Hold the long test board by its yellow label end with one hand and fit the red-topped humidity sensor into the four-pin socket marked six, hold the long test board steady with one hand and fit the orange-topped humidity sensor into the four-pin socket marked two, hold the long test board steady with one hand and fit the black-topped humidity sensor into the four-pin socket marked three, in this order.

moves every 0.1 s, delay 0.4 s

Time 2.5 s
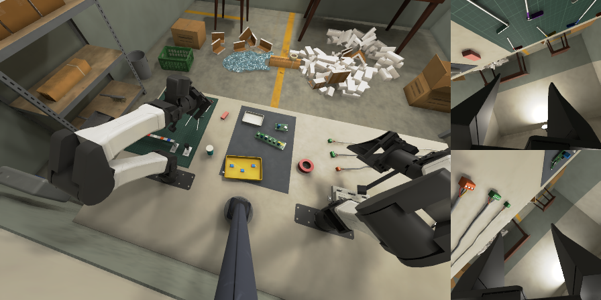C560 R618628320483550585422441519075 L469630381526551582427455551075

hold
R498501506499496496500 L508499494498504499500
R495502514498490491479 L519498486496510498460
R486504525497481484500 L533499472492518497460
R475507535498471477500 L547502455487525496471
R467508541500464471500 L554503443484529495500
R462509543503460467500 L557503435482530495500
R456511541505458466500 L554507431481530496500
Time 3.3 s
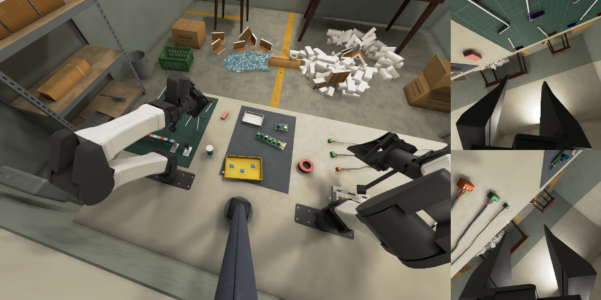C560 R616628321480551584421442517054 L470630380528552581428456553042

R451514538507456467500 L552512429479529498500
R448517535509455468500 L549514426480529500500
R446519531511454470500 L548513424481529500500
R447521525512454472500 L548510423482530500500
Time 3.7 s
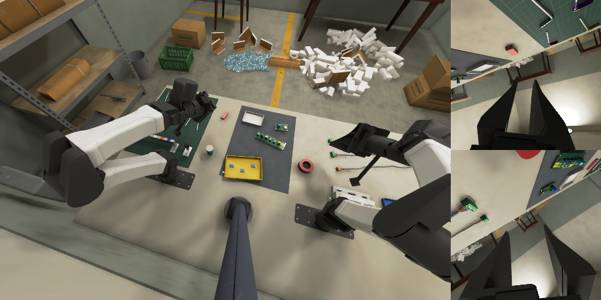C560 R602631331461558571410459484054 L486631366551559563445466576024

R448521519513454475500 L549507423483531499500
R452520515513458478500 L547506424483533500500
R459518512512463482500 L544508424484535502500
R469513512510471487500 L537510431486533504500
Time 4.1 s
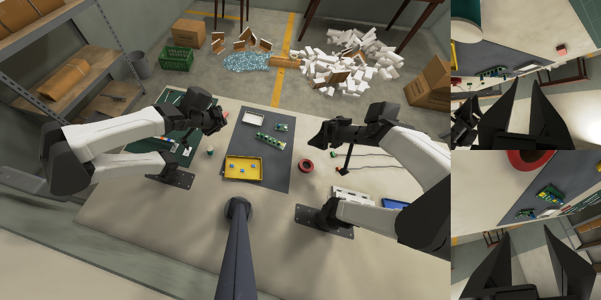C560 R584637337447565554419480445054 L499636347565567537469479593024

R481508512 L529511442488528505500
R490503513507488494500 L521508457491521504500
L516503473494514502500
hold
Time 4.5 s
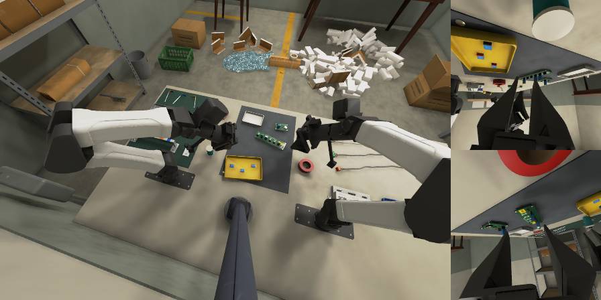C560 R570644338440571538442494419054 L510640327569572507499491600024

L511494492498506498500
hold
hold
R500497510 L510493498500502497500
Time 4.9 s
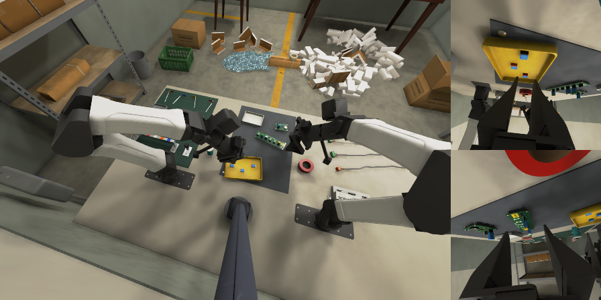C560 R568645338439572534450498414054 L513644317563577491515500599024

R497506511502501499500 L518493501500499495500
R493515513501502500500 L529494503500497493500
R491525514 L542493504500495490500
R491531514501502501500 L553491504499494486500
R494532509 L560492504499494482500
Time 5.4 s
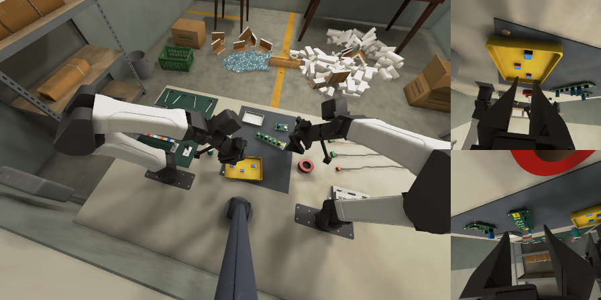C560 R568645338439572534450499413054 L514644316563577489517501599024

R497529505 L561494503498494479500
R498521503501502500500 L552503499496495480500
R499514503501502500500 L539512495495497484500
L523520496495498489500
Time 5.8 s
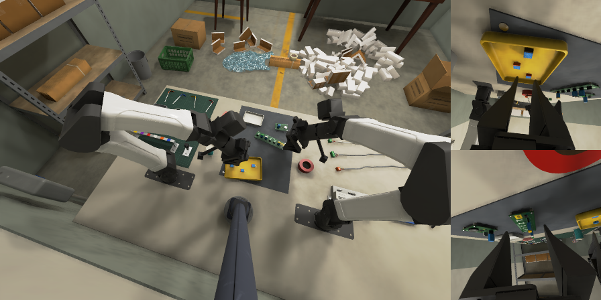C560 R565650341439571534450499413054 L520646316565575489515502599024

L507526497495498495500
L500523498496499498500
R500508501500500499500 L498517499497499499500
hold
